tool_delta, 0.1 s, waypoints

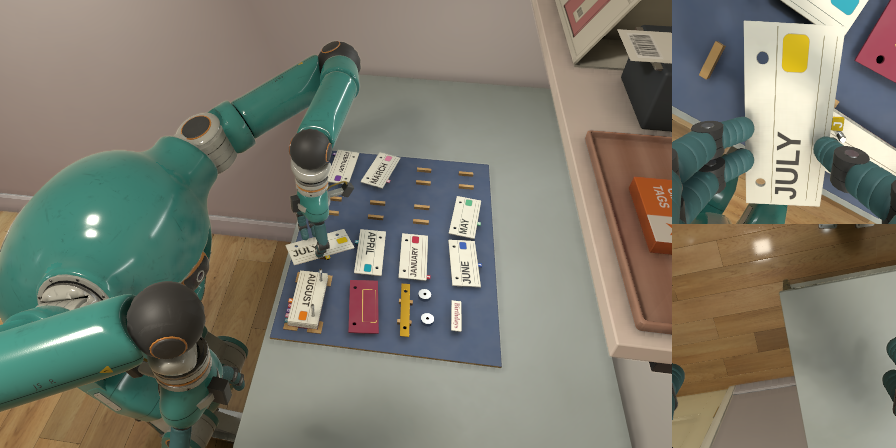R -163 681 321, 0 100 0, 27 0 96, 126, tips 0 -75 146, 12 74 147, -12 74 147. L -45 841 798, 0 100 0, 36 0 -93, 38, tips 0 28 145, 12 -27 147, -12 -27 147. Base. Camera 1754, 0 70 71, 100 0 0

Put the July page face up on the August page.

R500500500 L491518499500500572485t500486496i500510497m500510497 B500501500
